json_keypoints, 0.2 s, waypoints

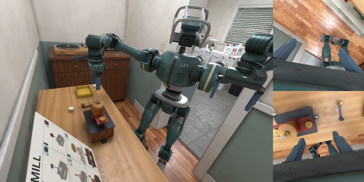R 527 -261 225, -1 -1 -100, -41 -91 1, 71. L 357 312 316, 0 0 -100, 0 -100 0, 110. Base. Camera 912 221 529, -76 -45 -47, -56 82 13
{"right": {"points": [527.9, -260.4, 344.9, 545.8, -219.7, 224.6, 508.3, -302.5, 225.3]}, "left": {"points": [356.8, 311.7, 436.2, 356.9, 246.9, 316.1, 356.8, 376.8, 316.3]}, "base": [0.0, 0.0, 0.000]}

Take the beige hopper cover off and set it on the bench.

{"right": {"points": [557.0, -216.5, 374.9, 575.1, -175.4, 254.7, 537.8, -258.2, 255.1]}, "left": {"points": [356.8, 312.4, 435.4, 356.9, 247.3, 315.5, 356.8, 377.3, 315.4]}, "base": [0.2, 0.5, 0.000]}
